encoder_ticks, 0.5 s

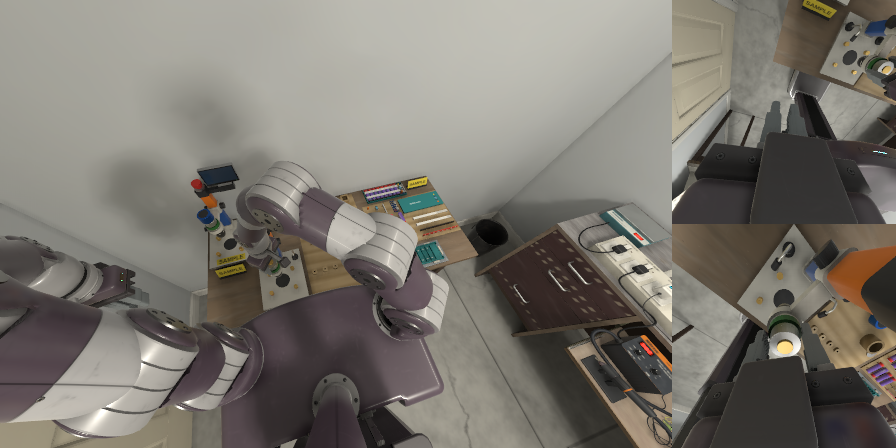R joints -48 36 28 89 -1 26 -5, 333 118 207, 1 1 -100, 81 -59 1, 48. L joints 47 0 0 135 0 45 -39, 231 373 416, 0 0 -100, 14 -99 0, 13. Torso joints 915. Base. Camera 7 -16 925, 50 -14 -86, -27 -96 0
1497,2456,2364,3062,2040,2345,1990,48,2584,2044,2043,3589,2052,2561,1601,13,915,0,0,2048

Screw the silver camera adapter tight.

1497,2455,2364,3063,2041,2346,1297,48,2584,2044,2043,3589,2052,2561,1601,13,915,0,0,2048
